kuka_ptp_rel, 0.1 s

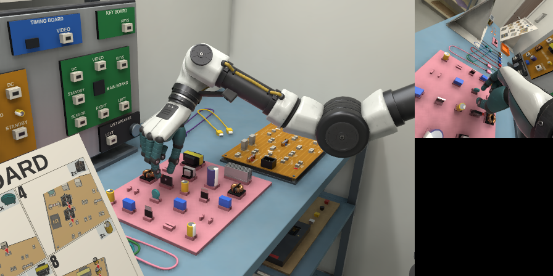R joints 56 7 64 42 -93 -55, 654 -175 70, 4 9 -100, 47 88 9, 10, tips 15 29 124, 15 64 125, 6 43 74, -10 40 66, -21 39 60. Torso joints 283. Base. Camera 420 589 489, 17 -90 -40, -98 -20 3

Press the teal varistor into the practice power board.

PTP_REL {A1 1.58, A2 -0.75, A3 -4.00, A4 -0.15, A5 1.02, A6 -3.19}
GRIP(9.6)
